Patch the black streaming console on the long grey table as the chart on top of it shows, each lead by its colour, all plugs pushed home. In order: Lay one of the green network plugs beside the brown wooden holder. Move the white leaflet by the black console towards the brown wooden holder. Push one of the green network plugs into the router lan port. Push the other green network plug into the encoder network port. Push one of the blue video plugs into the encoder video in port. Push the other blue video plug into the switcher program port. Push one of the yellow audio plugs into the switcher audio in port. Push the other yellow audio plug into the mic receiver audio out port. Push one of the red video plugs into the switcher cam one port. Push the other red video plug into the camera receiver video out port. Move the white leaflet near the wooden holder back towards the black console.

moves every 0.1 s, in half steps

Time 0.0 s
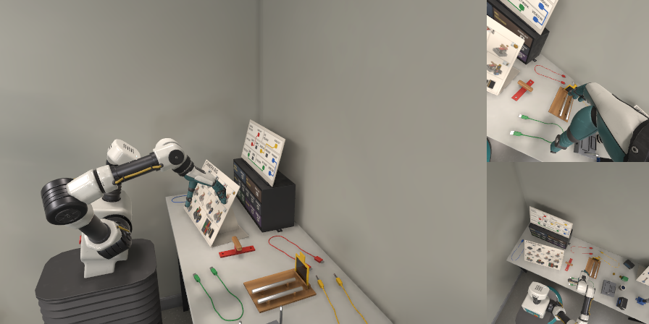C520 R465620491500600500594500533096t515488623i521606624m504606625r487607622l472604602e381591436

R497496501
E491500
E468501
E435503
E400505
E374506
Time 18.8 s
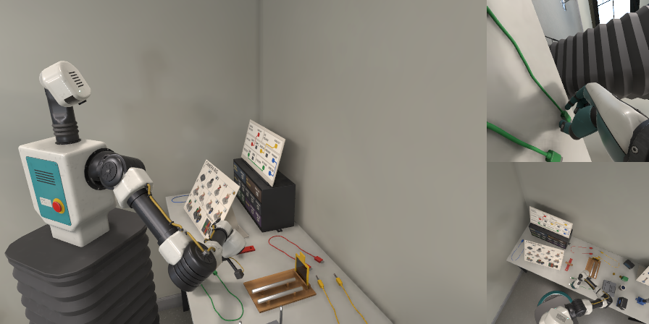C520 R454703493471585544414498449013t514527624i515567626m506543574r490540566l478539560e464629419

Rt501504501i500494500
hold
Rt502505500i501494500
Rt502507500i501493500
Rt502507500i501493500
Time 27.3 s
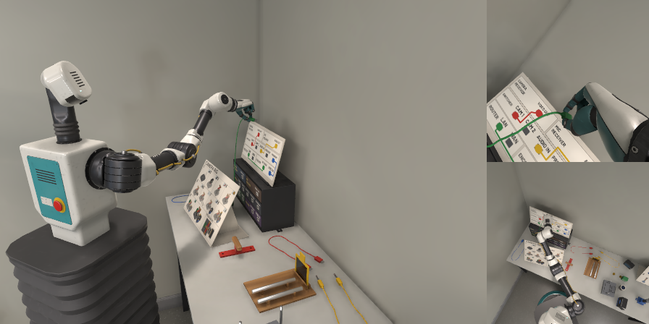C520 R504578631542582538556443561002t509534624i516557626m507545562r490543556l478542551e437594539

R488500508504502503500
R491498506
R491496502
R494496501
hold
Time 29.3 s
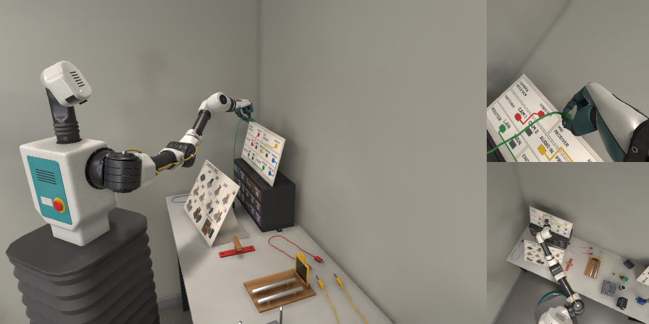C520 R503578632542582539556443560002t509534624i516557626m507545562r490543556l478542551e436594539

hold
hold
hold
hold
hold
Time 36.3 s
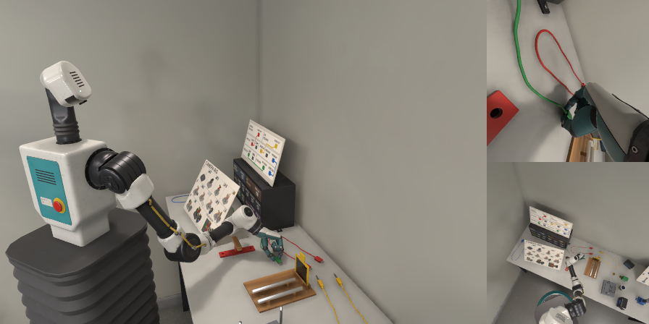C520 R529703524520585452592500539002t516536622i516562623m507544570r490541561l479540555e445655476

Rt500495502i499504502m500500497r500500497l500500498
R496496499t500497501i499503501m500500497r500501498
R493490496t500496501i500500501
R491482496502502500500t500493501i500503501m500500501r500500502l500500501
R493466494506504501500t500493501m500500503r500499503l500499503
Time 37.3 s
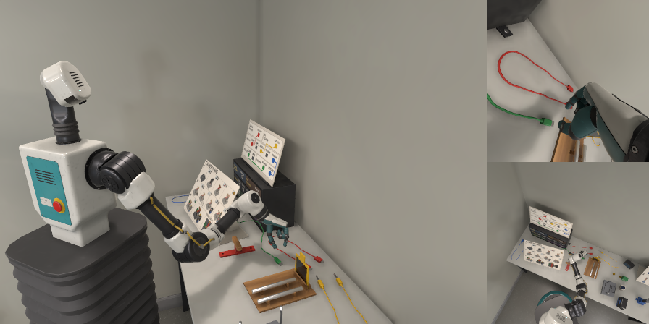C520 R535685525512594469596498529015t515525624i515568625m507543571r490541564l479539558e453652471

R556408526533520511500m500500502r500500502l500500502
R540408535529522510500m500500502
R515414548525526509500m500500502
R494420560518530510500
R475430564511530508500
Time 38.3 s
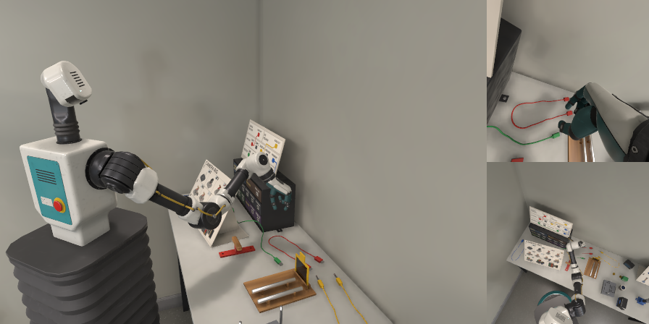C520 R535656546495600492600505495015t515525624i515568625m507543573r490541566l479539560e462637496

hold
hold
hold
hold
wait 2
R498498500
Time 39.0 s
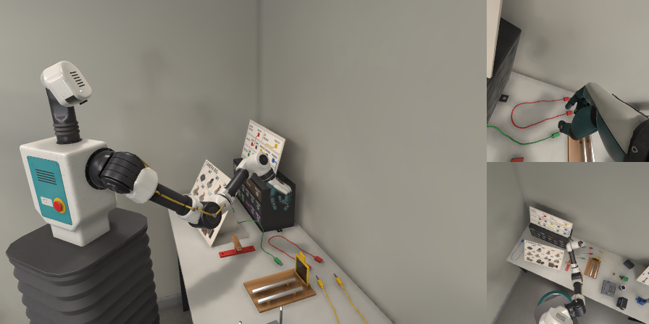C520 R536656546494599492600505494015t515525624i515568625m507543573r490541566l479539560e462636497

hold
hold
hold
B496499504
B486496514
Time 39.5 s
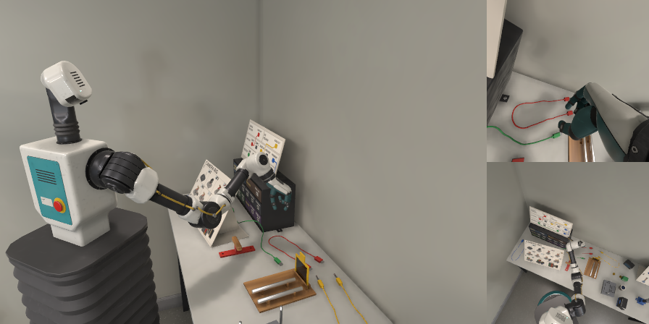C520 R535656547494599492600505495015t515525624i515568625m507543573r490541566l479539560e461636497

B473491528
B462487539
R495490486 B458485544
B460486541
B469489532
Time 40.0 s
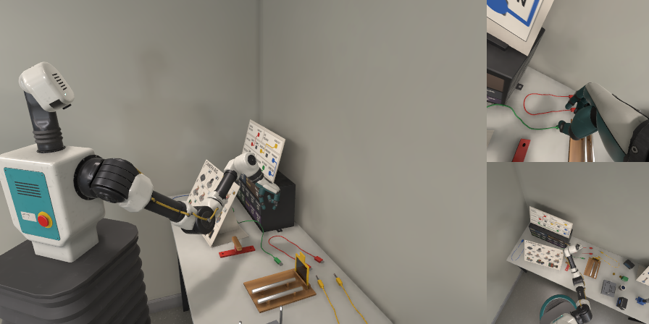C520 R523655546496600492600505508015t515525624i515568625m507543573r490541566l479539560e457637489

B483495517
hold
hold
hold
hold
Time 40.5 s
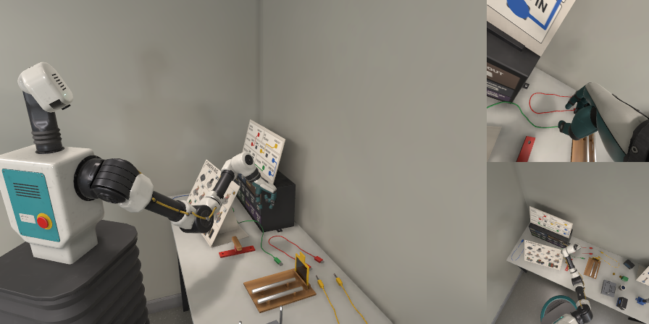C520 R521656550496599491599505510015t515525624i515568625m507543573r490541566l479539560e455636489

hold
hold
hold
hold
R497498503
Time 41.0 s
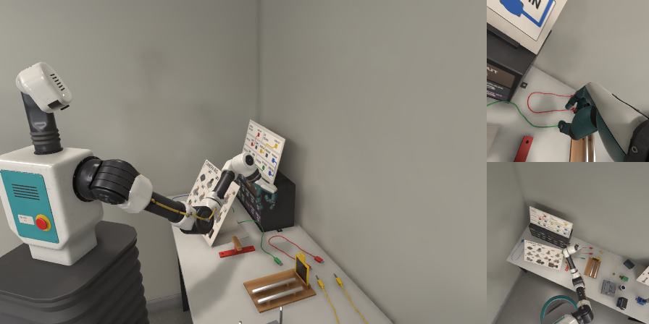C520 R521656548496600491599505510015t515525624i515568625m507543573r490541566l479539560e456636488

R498496499 E512488
E538462
E572429
R497496497 E600402
E610391
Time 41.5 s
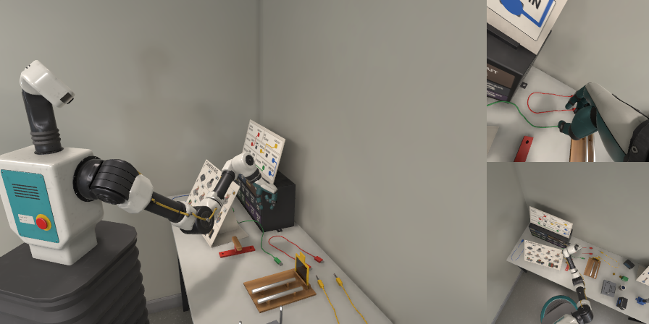C520 R521656548496599491599505510015t515525624i515568625m507543573r490541566l479539560e456636488

E600401
E571430
hold
hold
hold
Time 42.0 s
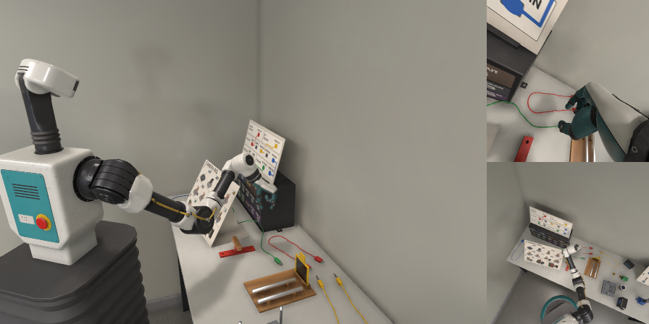C520 R521656548496599491599505510015t515525624i515568625m507543573r490541566l479539560e456636488

hold
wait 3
Rt500498501i500503501m499501503r500500501
Rt499489502i500514502m499500513r500498508l501499502
Rt500477501i501525501m498514536r499502529l502496516
Rt500471499i504529498m498545546r496534552l498514541
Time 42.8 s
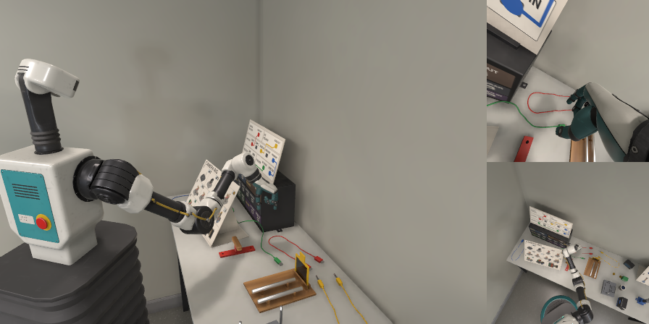C520 R521656548496599491599505510045t515509626i516589627m505549602r490539588l480535572e456636488

Rt501476497i505521497m498560533r497561545l493549544
Rt500484497i505511498m500547513r499556522l492562523
Ri503505499m500522501r501533502l494545501
Rr501514498l499521494
Rl500509496
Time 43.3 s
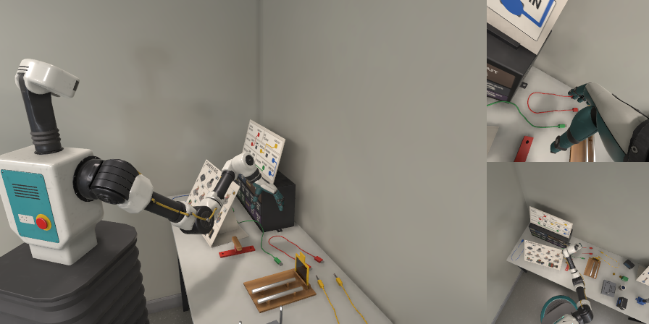C520 R521656548496599491599505510096t515487623i521606624m504606625r488605622l471602604e456636488

Rt500505501i500498501m500498500r500500499l501502499
R496490505501502502500t500517502i500488502m500488500r500489500l501492504
R493480515503504505500t500516501i500489501r500489500
R489460530508506511500t500512500i500488500m500489500r500489500l500490504
R484440543510510517500t500510500i500491500m500488500r500489500l500489503
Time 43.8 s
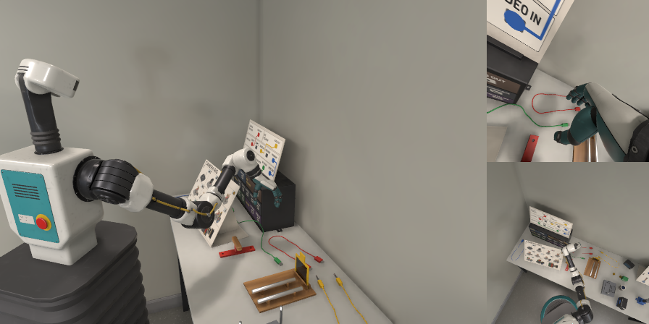C520 R520651552490599495599511507071t515506624i521591626m504592625r488592622l472592608e456633491

R479418554513512522500t500513500i500489500m500488500r500489500l500489502
R471406560513512525500t500513500i500489500m500488500r500489500l500486500
R463408563513506525500t500511500i500490500m500488500r500488500l500489500
R454420567515500524500t500509500i500488500m500488500r500488500l500490500
R444448574515492518500t500499500i500498500m500499500r500493500l500498500
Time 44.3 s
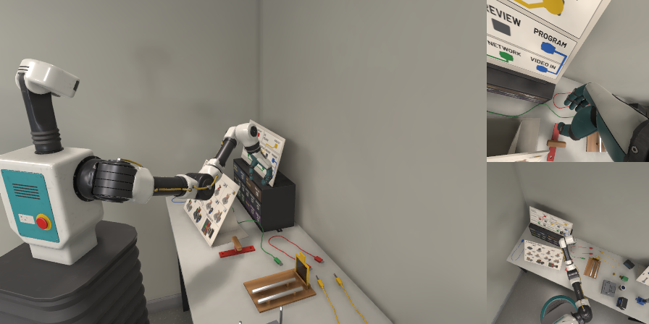C520 R511631569469595507595531504035t515523625i521573626m504572626r488573622l472573609e456613507

R436472582516484513500t501508498i500494499m500497499r500494500l500497500
R426496586519480509500t500501500i500497500m500499500
R420506591520478508500t501510498i500492499m500495499
R413512588520476508500t500498501i500499500m500499500
R411508585520476508500t500505499i500497499m500498499
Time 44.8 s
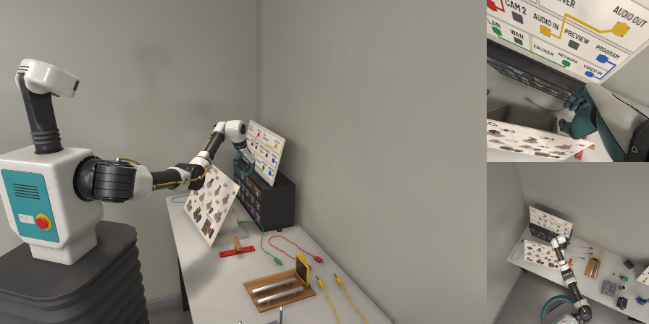C520 R493631590460590514590536525025t516528624i521568625m504570625r488569622l472571609e447607515

R412506577519478506500t499497501i500500501m500500501
R420502567516482506500m500499500
R439500545513488505500i500501500
R458498530510492503500m500499500
R476496515506496501500
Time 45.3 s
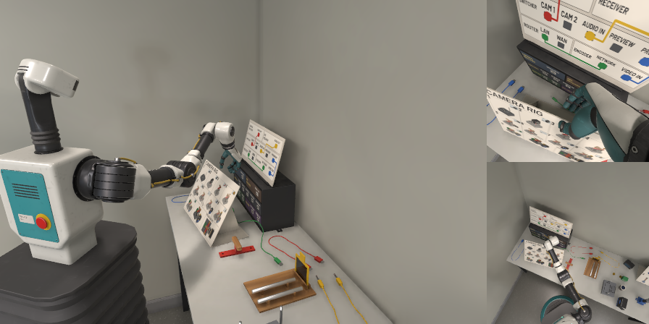C520 R475632606453586519583536542028t515526625i521568625m504569625r488569622l472571609e439606519

hold
R496496498
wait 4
R498496497
hold
hold
hold
Rt500493500i500507500m500507500r500507500l500507500
hold
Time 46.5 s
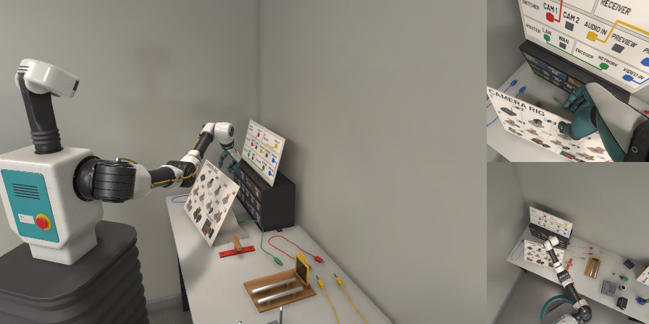C520 R475632607453586519583536543035t515522625i521572625m504572625r488573622l472575610e438606519

hold
hold
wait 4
R489504498
R483512500
R475524503500502503500
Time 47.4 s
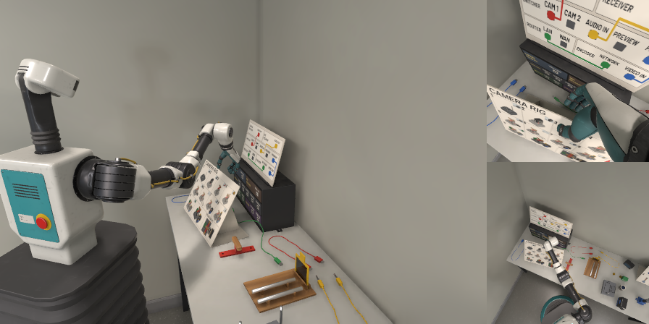C520 R473634607453586519583536543042t515519625i521575625m504576625r488576622l472578609e437607519

R470532506
R469540507
R471538508
R477532506
R483522504
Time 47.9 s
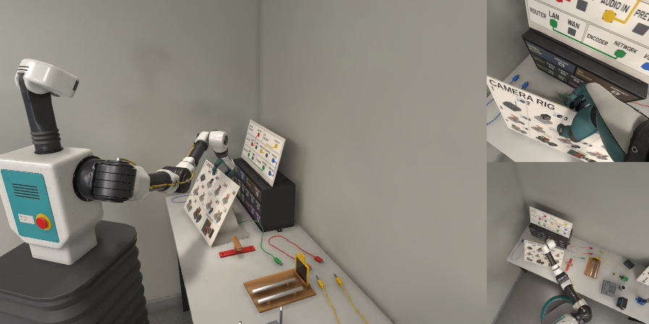C520 R467643609452585519583537542042t515519625i521575625m504576625r488576622l472578609e433612518

hold
hold
R496496498
hold
Rt500507500i500496500m500495500r500494500l500496500
hold
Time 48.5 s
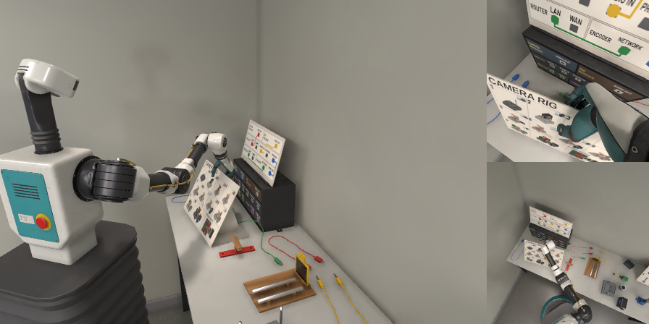C520 R466645609452585520583537542039t515520625i521574625m504574625r488575622l472577609e433612518

Rt500506500i500496500m500495500r500494500l500496500
Rt500505500i500496500m500495500r500494500l500495500
Rt500504500i500496500m500495500r500494500l500495500
Rt500504500i500496500m500495500r500494500l501495500
Rt500504500i500496500m500495500r500494500l501494500
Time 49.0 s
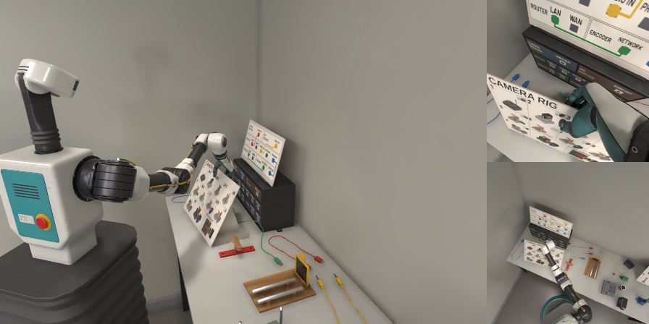C520 R466645609452585520583537542023t515529625i521568625m504566625r488564622l472569609e433612518

Rt500504500i500496500m500495500r500494500l500494500
Rt500505500i500496500m500495500r500494499l500495500
Rt500505500i500496500m500495500r500494499l500494500
Rt500505500i500496500m500495500r500495500l500494500
Rt500505500i500495500m500495500r500496500l500494500
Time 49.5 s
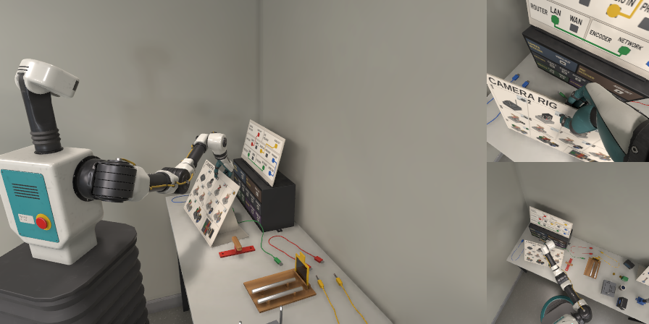C520 R466645609452585520583537542008t515536625i521561625m504558625r488555622l472559610e433612518

Rt500505500i500495500m500495500r500501500l500494500
Rt500505500i500495500m500495500l500495500
Rt500501500i500495500m500499500
Ri500495500
Rt500504499i500498500m500497499
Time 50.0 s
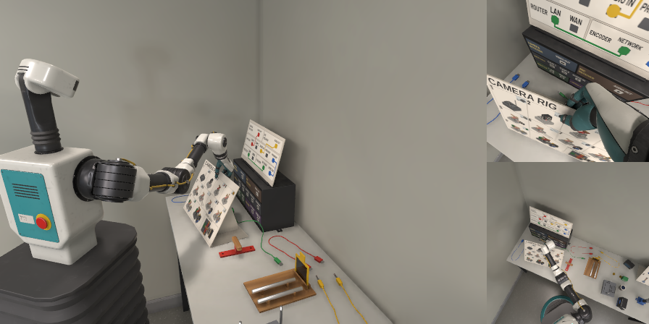C520 R466645609452585520583537542001t515539625i521555626m504554626r488556622l472553610e433612518

Rt501515495i499495498m500495498r500499499l501498499
Rt502525490i499490495m501492497r500497499
Rt504531485i499486493m501491495r500497499l501498499
hold
Rt503529486m500490495
Rr500498499
hold
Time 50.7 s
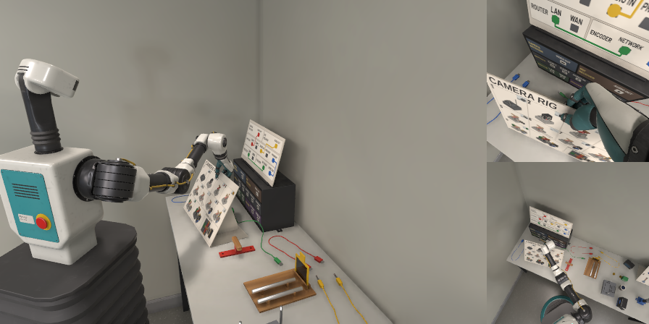C520 R466645609452585519583537542000t515541625i522554625m503553626r488554621l472553609e433612518

hold
R495490496
R491484494
R484474492
R478464489
R472454485
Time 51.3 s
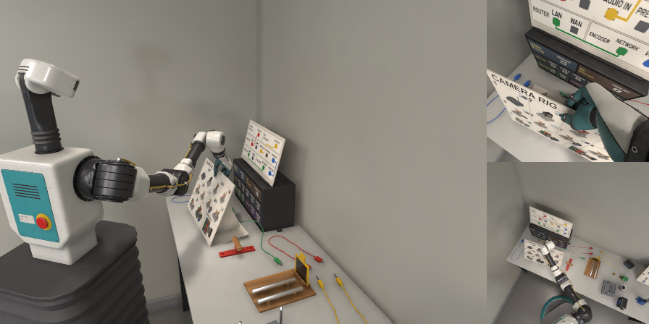C520 R464642608452585520583537542000t515542624i522554625m503553626r488553620l472552609e431614518

R471450484
R468450483
R468450486500500500500
R471454486
R476460487
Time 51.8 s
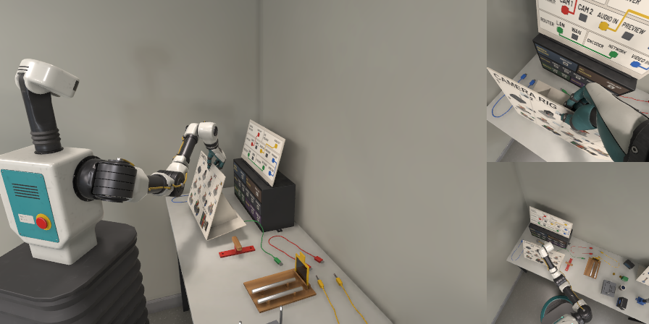C520 R457630605452585520583537541000t515541625i522554625m503553626r488553620l473551609e427615518

R483470490
R488478494
R492486496
hold
hold
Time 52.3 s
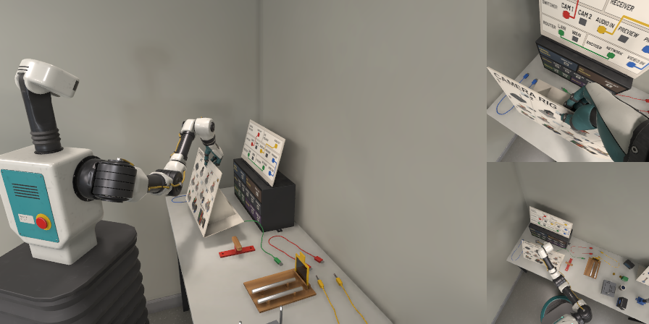C520 R454626604452585520583537542000t515541625i522554625m503553626r488553620l473551609e426615519

hold
Ri498485493m502489494 B497502500
B489508501
B478516502
B468523503
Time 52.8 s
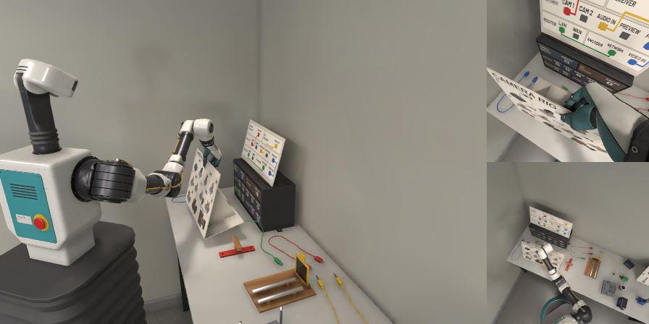C520 R451628602452585519583538542000t515541625i522553625m504553626r488553620l473551609e421615516

B461528504
B457531504
B457532504
B461528503
B469522503
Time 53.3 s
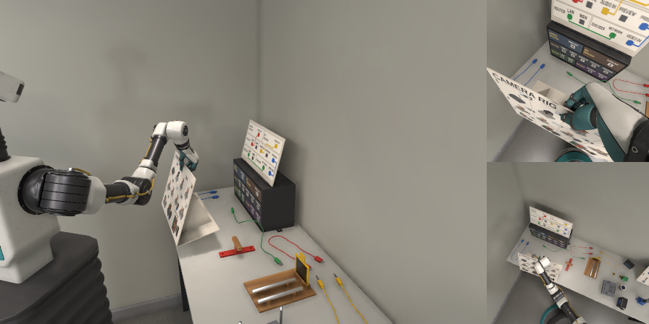C520 R426626585452586519583537543000t516541625i522554625m505553626r488553620l473551609e401615501

B480514502
hold
B496499500
B494494500
B488490500
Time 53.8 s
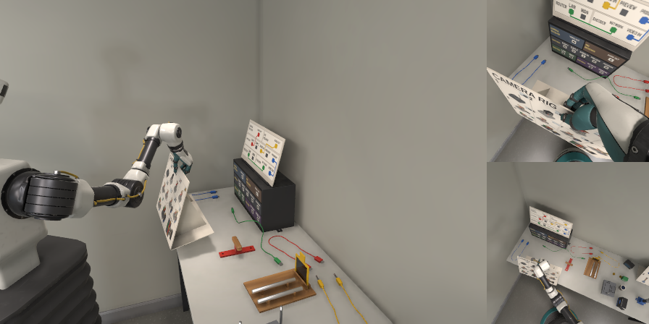C520 R423627582452586519582537543000t516541625i522554625m505553626r488553620l473551609e396614495

B482486501
B476483501
B472480502
B469477502
B465473502
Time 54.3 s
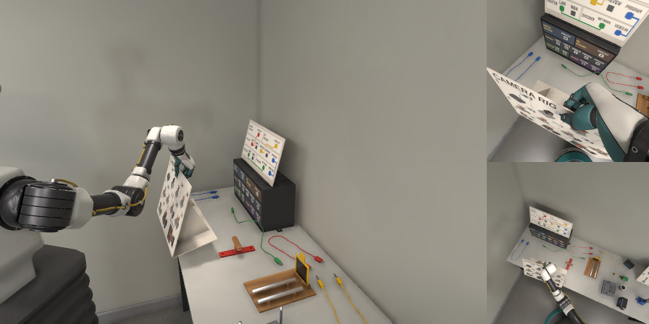C520 R427626566452585519582537544000t516541625i522554625m505553626r488553620l473551609e402615481

B462471501
B459469502
B457467502
B456467502
B454466502
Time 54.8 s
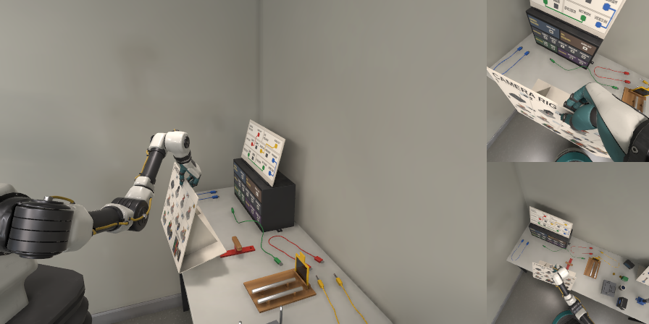C520 R437627543451585518582537544000t516541625i522554625m505553626r488553620l473551609e411615457

B454466502
B455465503
B456466502
B457468502
B459469502
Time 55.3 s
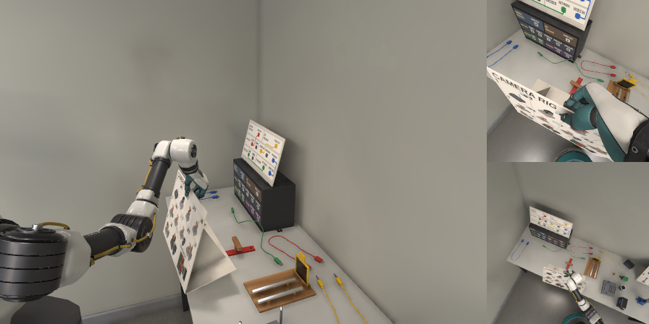C520 R447627517451585518581537545000t516541625i522554625m505553626r488553620l473551609e422614431

B462471502
B466474502
B469477502
B474480501
B478484501
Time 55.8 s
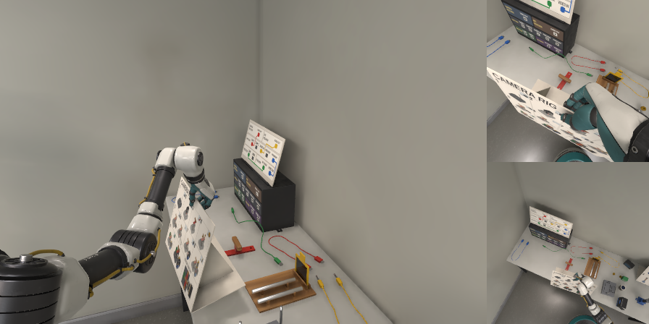C520 R455626497451585518581537545000t516541625i522554625m505553626r488553620l473551609e430614412

B482487501
B488491501
B493495500
B494498498
B485500491
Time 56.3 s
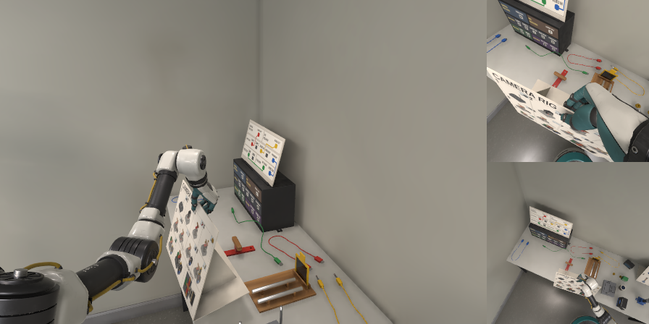C520 R457627491451585518581537545000t516541625i522554625m505553626r488553620l473551609e433614405

B473500482
B465500477
B469500481
B482500490
hold
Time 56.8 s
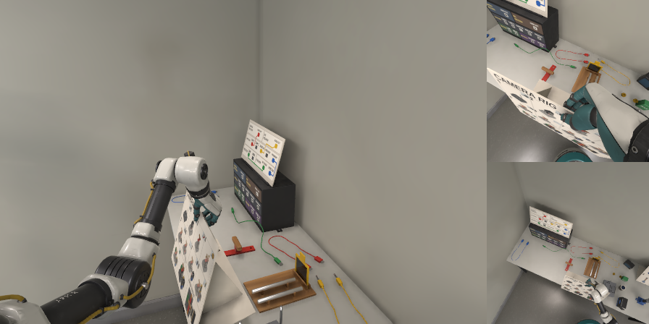C520 R462625469452585522584536541000t516541625i522554625m505553625r488553620l473551609e433615388

hold
hold
hold
hold
hold
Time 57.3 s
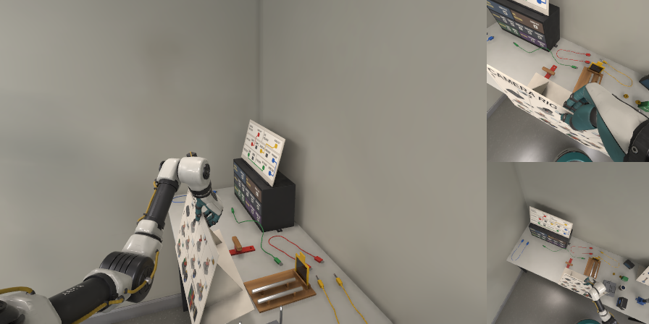C520 R463627474452585520584537540000t516541625i522553625m505553626r488553620l473551609e433615389

hold
hold
hold
hold
R498508501500498500500
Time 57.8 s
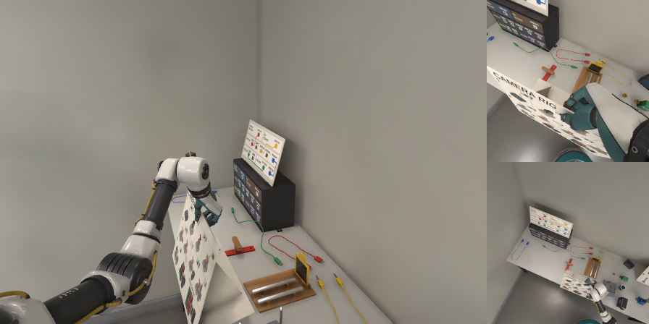C520 R463627473452585520584537541000t516541625i522554625m505553626r488553620l473551609e433614389

R498520501500496500500
R498540504500494500500
R501548509500492500500
R501550509
R502540506500496500500
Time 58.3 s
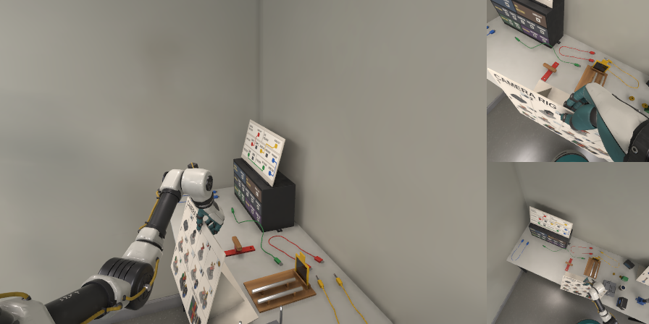C520 R463637475451585518581537545000t516541625i522554625m505553626r488553620l473551609e434617387

R505530504
R512520503
R515528507i497487495m500491496
R518530511
R522526514
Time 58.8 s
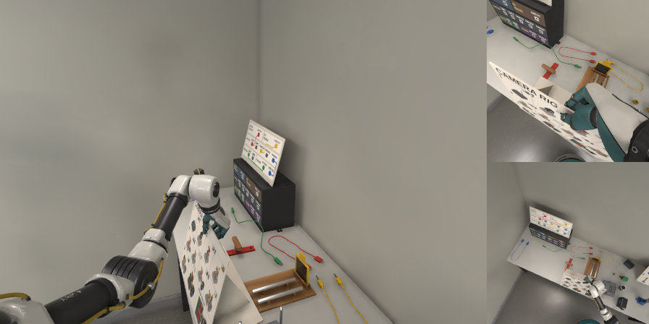C520 R468642478451585518581537546000t516542624i520555625m504553625r488552620l473551609e437615388

R520524510i500484493
R517522510
R519510509t501526487i501482492
R515512504
R510512503
